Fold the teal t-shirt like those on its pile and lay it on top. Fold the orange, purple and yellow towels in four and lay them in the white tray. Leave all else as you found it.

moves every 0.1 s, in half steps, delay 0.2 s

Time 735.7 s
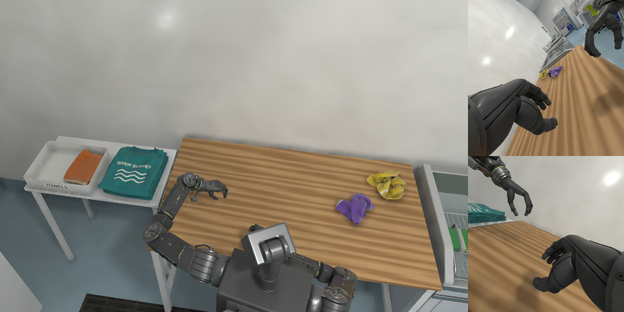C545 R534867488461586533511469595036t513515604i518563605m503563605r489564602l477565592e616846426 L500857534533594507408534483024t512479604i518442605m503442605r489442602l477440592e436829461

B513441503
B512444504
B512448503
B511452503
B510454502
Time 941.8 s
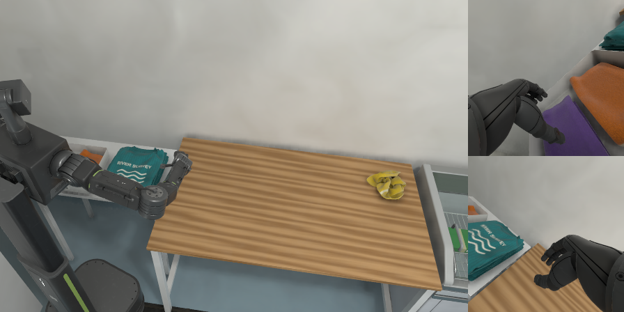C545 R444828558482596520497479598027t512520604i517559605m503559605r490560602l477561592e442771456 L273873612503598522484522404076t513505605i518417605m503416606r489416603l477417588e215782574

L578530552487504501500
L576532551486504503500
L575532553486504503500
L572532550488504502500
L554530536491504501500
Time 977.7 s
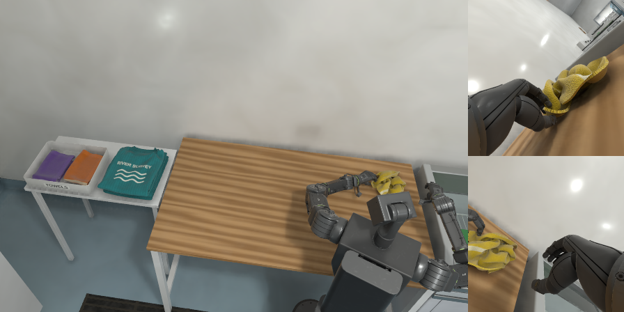C545 R748861548512590542523456587044t512511604i517568606m503568605r490568602l477570592e754862442 L707903600561575527432567469012t513474604i518447605m503451606r489451603l477448592e609859540

Lt500496500i500504500
Lt501489496i500505498m500503499r500504500l500504500
Lt502478491i499511496m500507497r500505500l500505500
Lt502477489i499512495m501508497
Lt502481492i499511496m501505498
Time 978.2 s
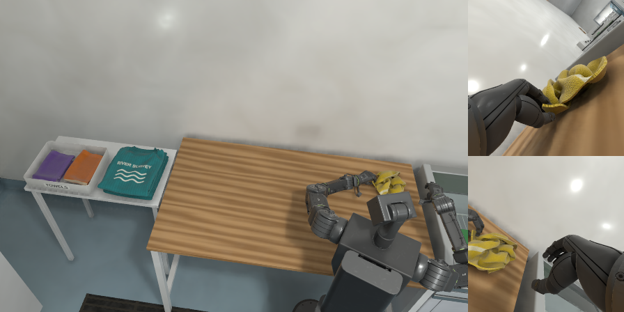C545 R748861548512590542523456587044t512511604i517568606m503568605r490568602l477570592e754862442 L707903600561575527432567469003t513468604i518452605m503454605r489454603l476452592e609859540

Lt502485493i499510496r500502500l501501500
Lt502488495i500509497m500499500l500501500
Lt501491497i500508498m499499501
Lt501493497i500506498m499498501l500501500
Lt501495498
Lt500496499i499505499m500499501
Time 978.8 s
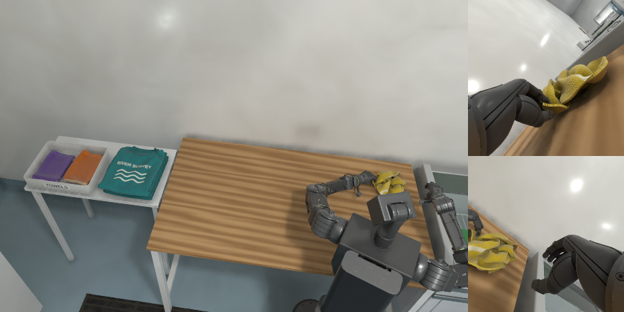C545 R748861548512590542523456587044t512511604i517568606m503568605r490568602l477570592e754862442 L707903600561575527432567469000t513465603i518451605m504459603r489459603l477457592e609859540

Lt500497499i499504499m500499501l500501500
hold
hold
Lt501498500i500503499
Lt501499500m500499501
Lt501500500i500502499
Lr500501500
hold
Li500502500
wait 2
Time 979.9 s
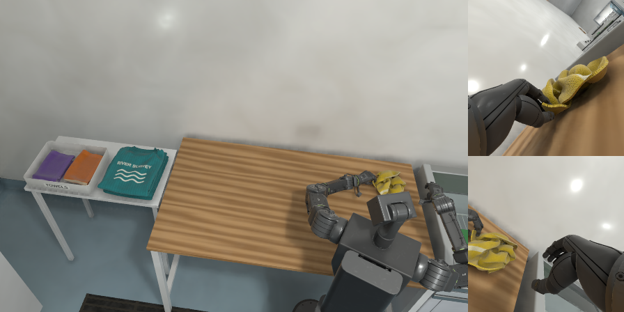C545 R748861548512590542523456587044t512511604i517568606m503568605r490568602l477570592e754862442 L707903600561575527432567469000t512467604i518451605m503458605r489460603l477458592e609859540

Lm500499500
hold
L497490497
L496480494499498502500
L495470491498498506500
L495464491498498506500
L493462491497498507500t500499500
L493462491497498507500
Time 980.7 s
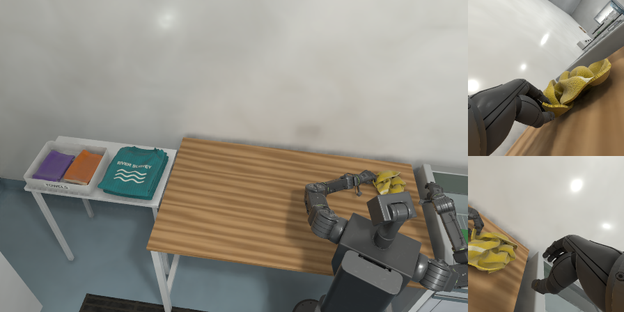C545 R748861548512590542523456587044t512511604i517568606m503568605r490568602l477570592e754862442 L707901600560575527431566469001t513468604i518451606m503457605r489460603l477458592e607858541

L493462491497498507500
L493464491498498506500t500499500
L493462491498498506500
L494464489497498507500
L491454485495498507500
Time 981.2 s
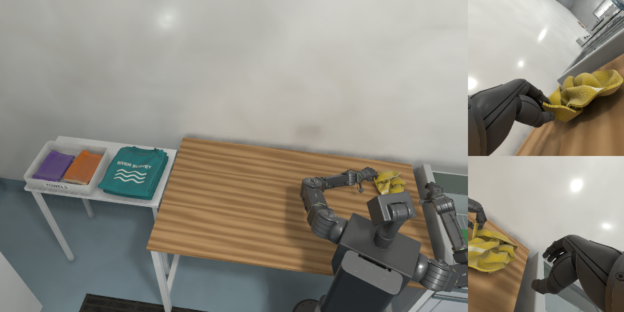C545 R748861548512590542523456587044t512511604i517568606m503568605r490568602l477570592e754862442 L705893599556579526429562466001t513468604i518452606m503457605r489460603l477458592e602852544

L487444479494496508500
L484434476494494510500
L482428471495494511500
L483426469495494511500
L483428469494496510500
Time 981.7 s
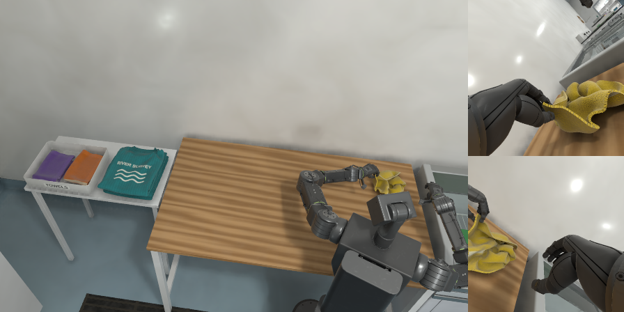C545 R748861548512590542523456587044t512511604i517568606m503568605r490568602l477570592e754862442 L703884596551582525427557462001t512468605i518452606m503457605r489460603l477458592e597842548

L482428471493496512500
L482426471493496512500
L482426471493494512500
Re498500504 L483426469494494510500e487428501
L482426471494494510500
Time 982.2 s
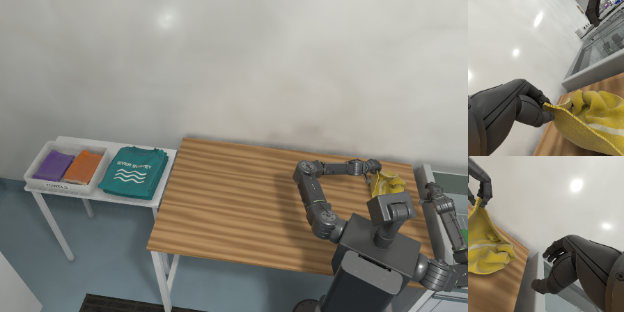C545 R748861548512590542523456587044t512511604i517568606m503568605r490568602l477570592e754862442 L700869590543587524424549457001t512468605i518452606m503457605r489460603l477458592e592828550

L482426471494494510500
L478430469494494510500
L474432468494494510500
L473436467494496510500
L471436466494496510500
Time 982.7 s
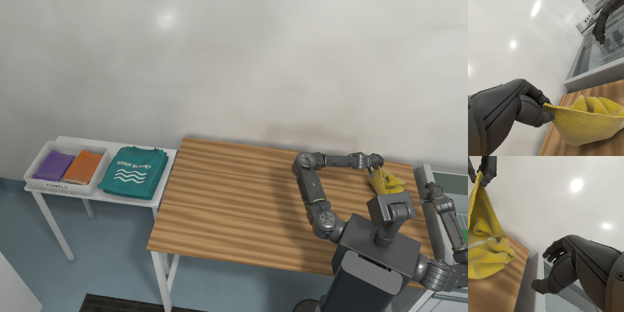C545 R748861548512590542523456587044t512511604i517568606m503568605r490568602l477570592e754862442 L696855585536591522423542452001t512468605i518452606m503457605r489460603l477458592e589815549

L472436464494496508500
L471436466494496508500e484454487
L471438466494496508500e484458487
L471438466494496510500
L469438465494496510500
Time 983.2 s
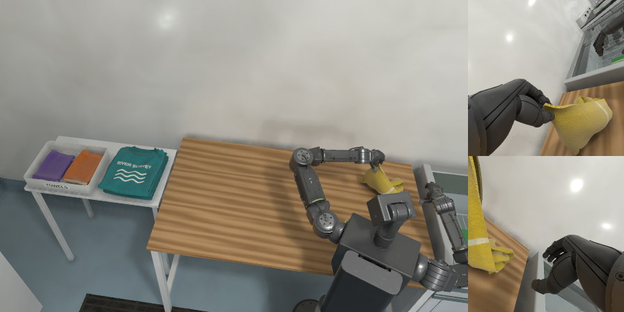C545 R748861548512590542523456587044t512511604i517568606m503568605r490568602l477570592e754862442 L690842578529594519422535448001t512468605i518452606m503457605r489460603l477458592e584806547

L469436465494494508500
L469436465494494508500
L471438466494494508500
L477450473
L485470483498498506500
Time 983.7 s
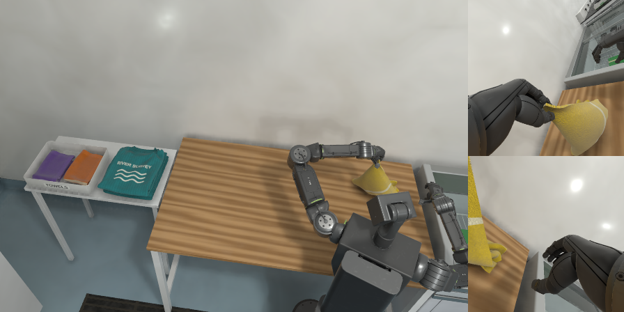C545 R748861548512590542523456587044t512511604i517568606m503568605r490568602l477570592e754862442 L684829572523596516422528443001t512468605i518452606m503457605r489460603l477458592e580799544

hold
L499496497499500502500
hold
hold
L499498497
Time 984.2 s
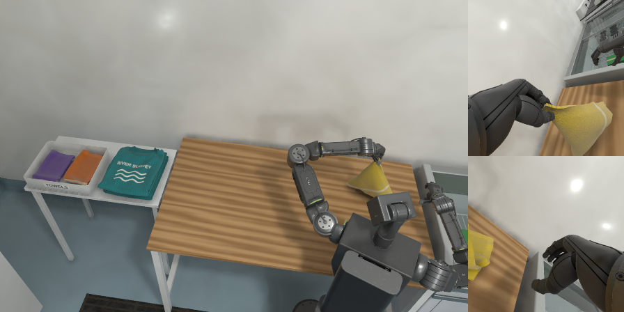C545 R748861548512590542523456587044t512511604i517568606m503568605r490568602l477570592e754862442 L681823569519597514423524441001t512468605i518452606m503457605r489460603l477458592e579796543

hold
hold
R499496497 L499496497
R499488497e501488503 L499486497e501484498
R499474497e499474502 L499474497e501470498
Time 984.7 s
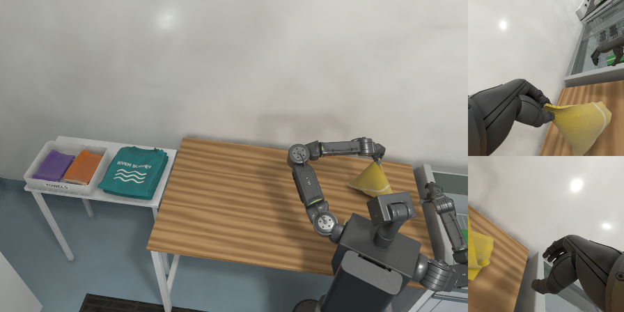C545 R748861548512590542523456587044t512511604i517568606m503568605r490568602l477570592e754862442 L681823569519597514422524442001t512468605i518452606m503457605r489460603l477458592e579796543

R499460497e499460502 L499460497e503456499
R499446497e499450502 L499446497e502450501
R499434497e500442504 L499434497e504444500
R501432498e502440505 L499432497e504442500
R501438498e500442504 L499436497e503444499
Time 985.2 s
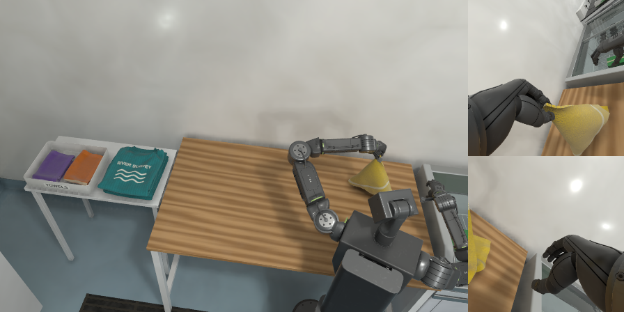C545 R748855548512590542523456587044t512511604i517568606m503568605r490568602l477570592e755856442 L681818569519597514422524442001t512468605i518452606m503457605r489460603l477458592e579790542

R499442497e501444503 L499442497e502446501
R499446497e499446502 L499446497e502448501
R499444497e499446502 L499446497e502448501
R499446497e499448502 L499448497e502448501
R499448497e497450501 L499448497e502448501
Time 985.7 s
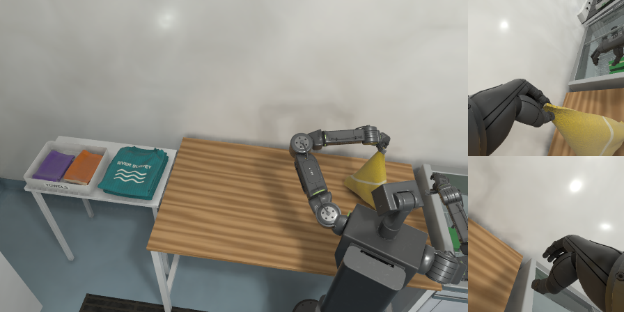C545 R748843548512590542523456587044t512511604i517568606m503568605r490568602l477570592e755845442 L681805569519597514422524442001t512468605i518452606m503457605r489460603l477458592e579778542

R499448497e499448502 L499446497e502448501
R499448497e499448502 L499448497e502450501
R499448497e499448502 L499446497e504450502
R499446497e498448504 L499446497e504448502
R499448497e499448502 L499446497e504448502
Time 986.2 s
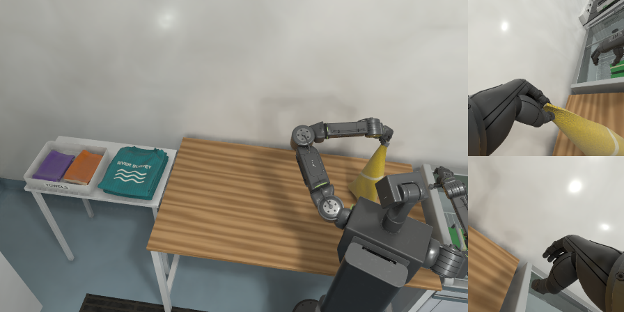C545 R748832548512590542523456587044t512511604i517568606m503568605r490568602l477570592e755834442 L681795569519597514422524442001t512468605i518452606m503457605r489460603l477458592e579768542

R499446497e498448504 L499446497e502448501
R499448497e499448502 L499448497e502450501
R499446497e498448504 L499448497e502450501
R499450497e499448502 L499450497e502450501
R499456497e497452501 L499456497e501452503
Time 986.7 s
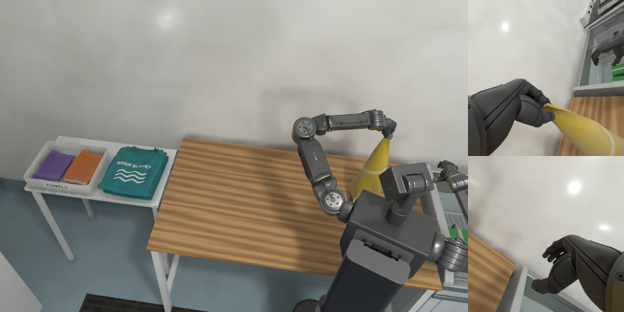C545 R748822548512590542524456587044t512511604i517568606m503568605r490568602l477570592e755823442 L681784569519597514422524442001t512468605i518452606m503457605r489460603l477458592e579757542

R499466497e496460498 L499466497e501460503
hold
hold
hold
hold
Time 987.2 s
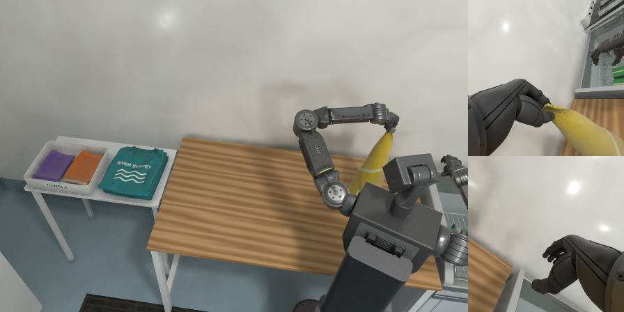C545 R748814548512590543523456587044t512511604i517568606m503568605r490568602l477570592e755815442 L681776569519597514422524442001t512468605i518452606m503457605r489460603l477458592e579748542

hold
hold
hold
hold
hold
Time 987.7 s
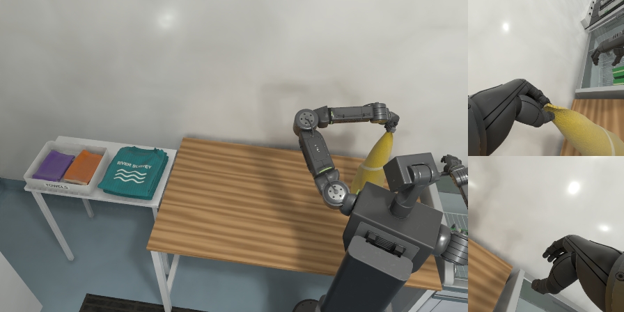C545 R748813548512590542523456587044t512511604i517568606m503568605r490568602l477570592e755814442 L681776569519597514422524442001t512468605i518452606m503457605r489460603l477458592e579748542

hold
B499500500
B492502503
R499498497 L498496495 B480505507
B467509511
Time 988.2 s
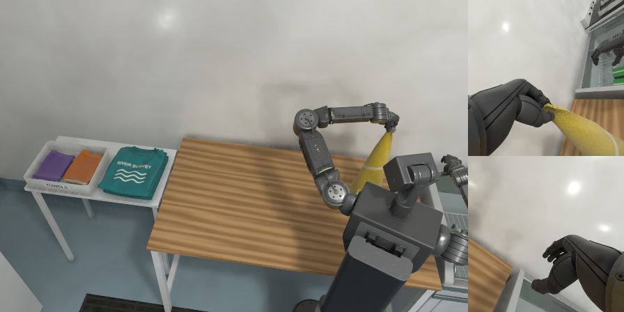C545 R748813548512590542524456587044t512511604i517568606m503568605r490568602l477570592e754814442 L681776569519597514422524442001t512468605i518452606m503457605r489460603l477458592e579748542

B456512514
B447513517
B442514519
B441515520
B443515520
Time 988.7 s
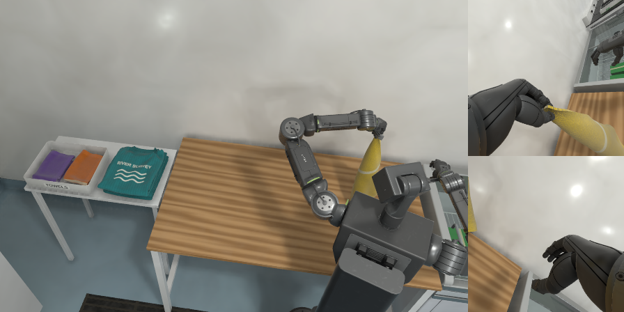C545 R729813539510590543520456588044t512511604i517568606m503568605r490568602l477570592e740814432 L661776556519597515425524438001t512468605i518452606m503457605r489460603l477458592e560748525

B447513518
B455511515
B465509512
B477506508
B490503503
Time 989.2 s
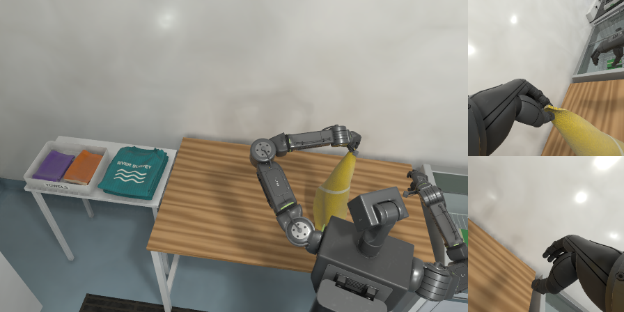C545 R699813522507590544513456589044t512511604i517568606m503568605r490568602l477570592e718814418 L630776535518597516430524433001t512468605i518452606m503457605r489460603l477458592e533748498

B497504502
B497511504
B494520507
B490528510
B487536513
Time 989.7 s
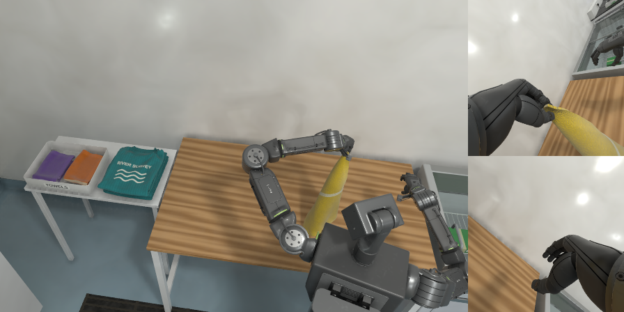C545 R693814520505590544512456589044t512511604i517568606m503568605r490568602l477570592e712814416 L624776532517597516431523432001t512468605i518452606m503457605r489460603l477458592e525748491

B484543516
B482549518
B480554520
B479558522
B478560523
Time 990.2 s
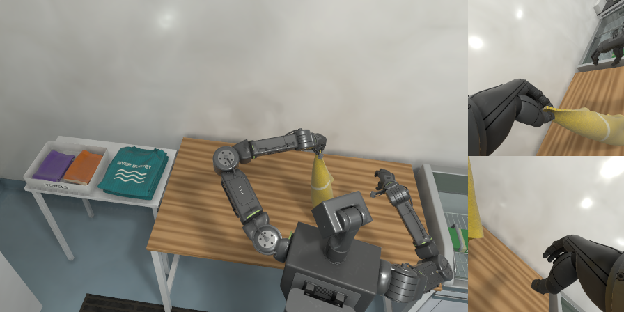C545 R662813525504590544507456589044t512511604i517568606m503568605r490568602l477570592e688814422 L592776532516597518435524428001t512468605i518452606m503457605r489460603l477458592e497748488

B477562523
B477564522
B476564525
B477562524
B479558522
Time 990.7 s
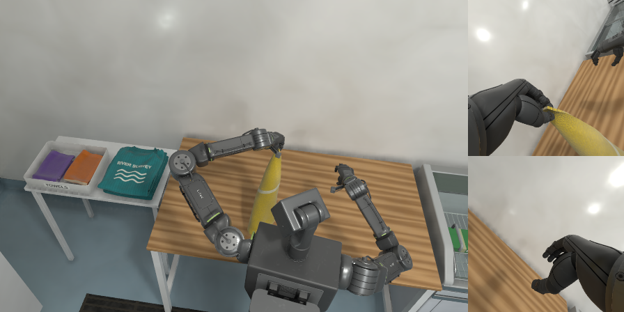C545 R619813530499590544500456590044t512511604i517568606m503568605r490568602l477570592e649814432 L550775532514597519441524423001t512468605i518452606m503456605r489460603l477458592e451749479

B481554520
B483548517
B485541515
B487535513
B489528511
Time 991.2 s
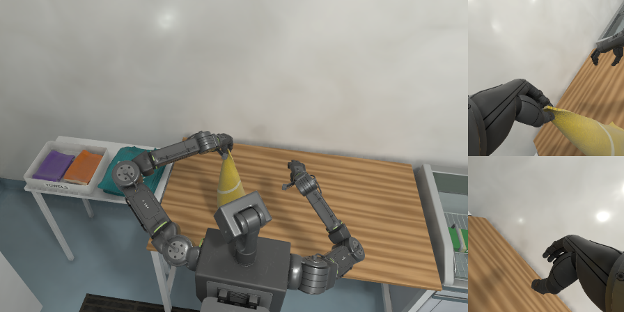C545 R570813535496590544492456590044t512511604i517568606m503568605r490568602l477570592e611815438 L500776530513597520448524418001t512468605i518452606m503456605r489460603l477458592e411749468

B492521508
B496512505
hold
hold
hold
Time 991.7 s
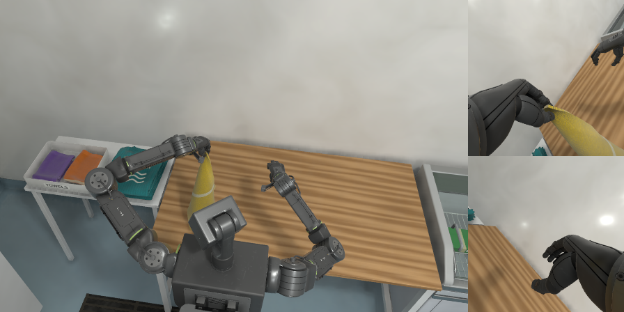C545 R550813533495590544489456589044t512511604i517568606m503568605r490568602l477570592e595815439 L480776526513597521451524416001t512468605i518452606m503456605r489460603l477458592e394750461

hold
hold
hold
hold
hold
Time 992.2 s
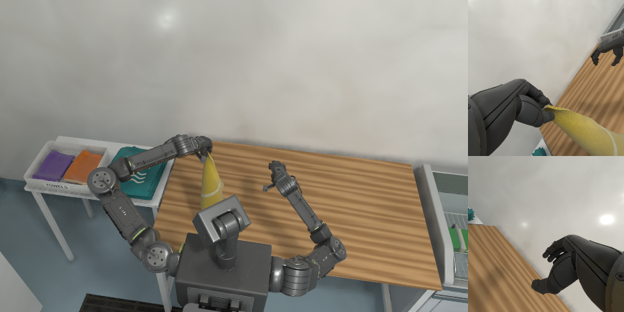C545 R552813533494590544489456589044t512511604i517568606m503568605r490568602l477570592e595815440 L482776526512597521450524416001t512468605i518452606m503456605r489460603l477458592e393750461

hold
hold
hold
hold
hold
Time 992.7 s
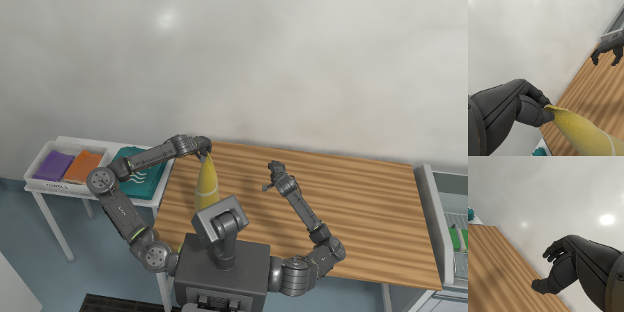C545 R552813533494590544489456589044t512511604i517568606m503568605r490568602l477570592e595815439 L482776526512597520450524416001t512468605i518452606m503456605r489460603l477458592e394750461

R496500498
hold
L497500497
hold
hold
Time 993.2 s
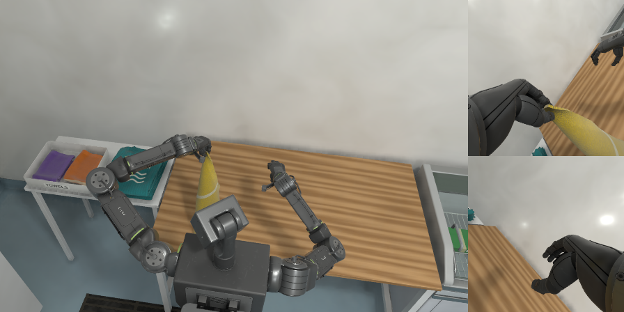C545 R551813533495590544489456589044t512511604i517568606m503568605r490568602l477570592e595815439 L481776526512597521451524416001t512468605i518452606m503456605r489460603l477458592e394750461

hold
hold
hold
hold
hold
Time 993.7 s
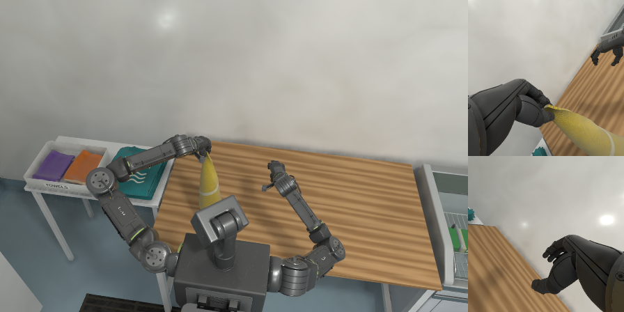C545 R551813533495590544489456589044t512511604i517568606m503568605r490568602l477570592e595814440 L481776526512597521451524416001t512468605i518452606m503456605r489460603l477458592e393750461

hold
hold
hold
hold
hold
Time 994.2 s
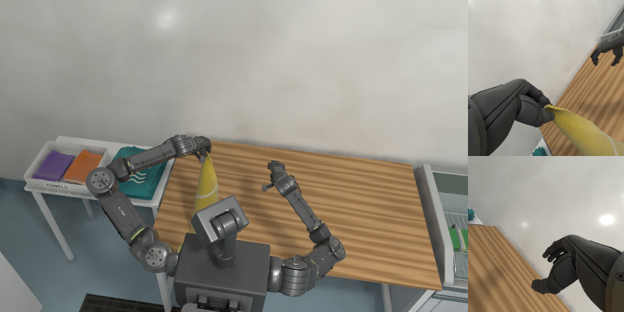C545 R551813533495590544489456589044t512511604i517568606m503568605r490568602l477570592e595814439 L481776526512597521450524416001t512468605i518452606m503456605r489460603l477458592e393750461

hold
hold
hold
hold
hold
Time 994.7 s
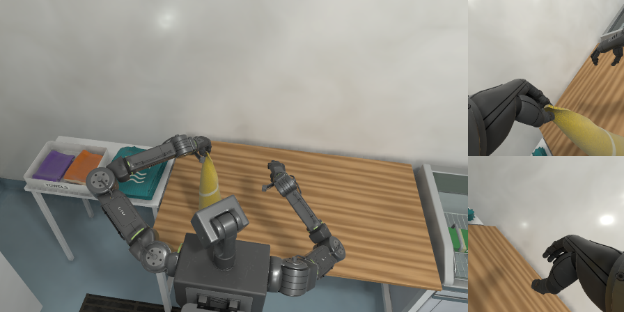C545 R551813533495590544489456589044t512511604i517568606m503568605r490568602l477570592e595814439 L481776526512597521450524416001t512468605i518452606m503456605r489460603l477458592e393750461

hold
hold
hold
hold
hold
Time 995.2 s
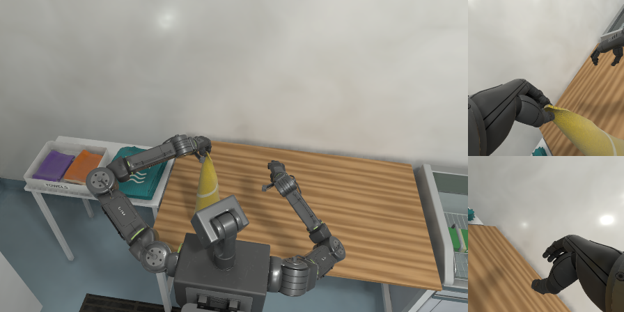C545 R551813533495590544489456589044t512511604i517568606m503568605r490568602l477570592e595814439 L481776526512597521450524416001t512468605i518452606m503456605r489460603l477458592e393750461

hold
hold
hold
hold
hold
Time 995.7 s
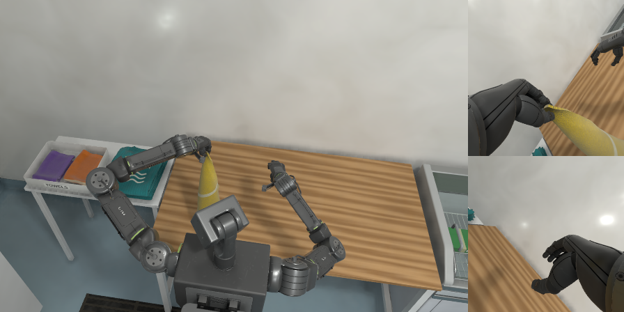C545 R551813533495590544489456589044t512511604i517568606m503568605r490568602l477570592e595814439 L481776526512597521450524416001t512468605i518452606m503456605r489460603l477458592e393750461

hold
hold
hold
hold
hold
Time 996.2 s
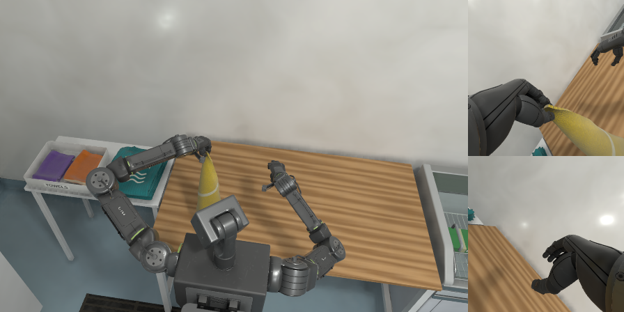C545 R551813533495590544489456589044t512511604i517568606m503568605r490568602l477570592e595814439 L481776526512597521450524416001t512468605i518452606m503456605r489460603l477458592e393750461

hold
hold
hold
hold
hold
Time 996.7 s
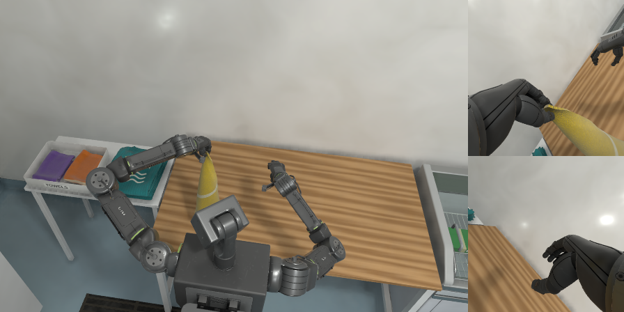C545 R551813533495590544489456589044t512511604i517568606m503568605r490568602l477570592e595814439 L481776526512597521450524416001t512468605i518452606m503456605r489460603l477458592e393750461

hold
hold
hold
hold
hold
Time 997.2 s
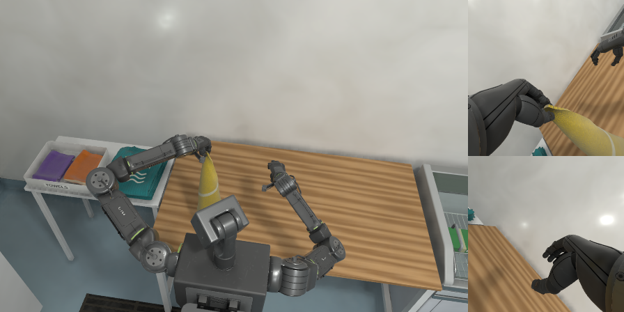C545 R551813533495590544489456589044t512511604i517568606m503568605r490568602l477570592e595814439 L481776526512597521450524416001t512468605i518452606m503456605r489460603l477458592e393750461

hold
hold
hold
hold
hold
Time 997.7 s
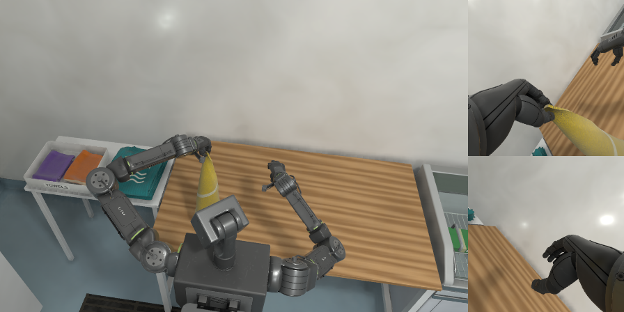C545 R551813533495590544489456589044t512511604i517568606m503568605r490568602l477570592e595814439 L481776526512597521450524416001t512468605i518452606m503456605r489460603l477458592e393750461

hold
hold
hold
hold
hold
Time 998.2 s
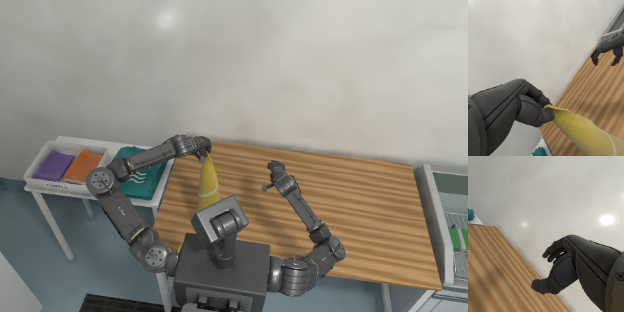C545 R551813533495590544489456589044t512511604i517568606m503568605r490568602l477570592e595814439 L481776526512597521450524416001t512468605i518452606m503456605r489460603l477458592e393750461

hold
hold
hold
hold
hold
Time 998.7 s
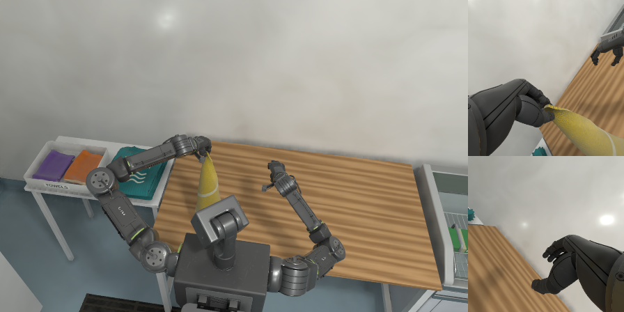C545 R551813533495590544489456589044t512511604i517568606m503568605r490568602l477570592e595814439 L481776526512597521450524416001t512468605i518452606m503456605r489460603l477458592e393750461

hold
hold
hold
hold
hold
